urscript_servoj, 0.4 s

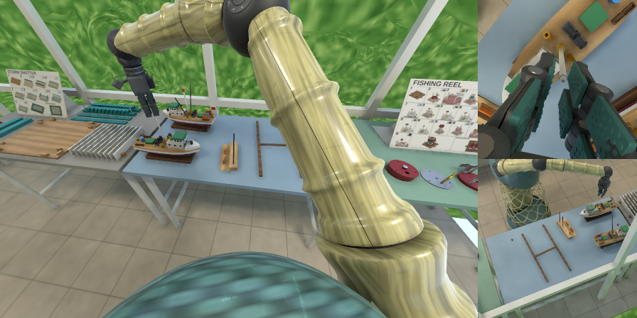R joints 126 -10 52 61 -36 -77 -50, 809 253 1073, 0 0 -100, 98 20 0, 16. Torso joints 556. Base. Camera 131 -11 1407, 70 -12 -71, -16 -99 0
servoj([2.1995, -0.1731, 0.9006, 1.0614, -0.6286, -1.3433, -0.8766])
rq_move(219)
set_torso([0.556])
set_base([0.000, 0.000, 0.0000])

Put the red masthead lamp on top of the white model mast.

servoj([2.3157, -0.0053, 0.8620, 1.3362, -0.6213, -1.2526, -0.7877])
rq_move(192)
set_base([0.000, 0.000, 0.0006])
